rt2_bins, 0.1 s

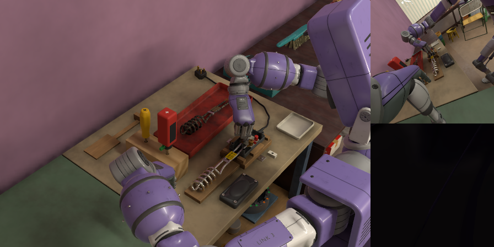R 483 -89 904, 0 0 -100, -78 62 0, 7, tips 13 30 124, 16 60 125, 7 44 73, -10 41 64. L 435 324 984, 1 0 -100, -23 97 0, 66, tips 15 8 124, 16 -102 125, 6 -43 74, -10 -40 66. Base. Camera -154 909 1926, 51 -57 -64, -74 -68 2

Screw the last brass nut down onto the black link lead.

0 128 128 128 128 129 106 255 128 128 128 128 128 128 128 128 127 128 128 127 128 128 128 128 128 128 80 128 128 128 128 128 128 128 128 128 128 128 128 128 128 128
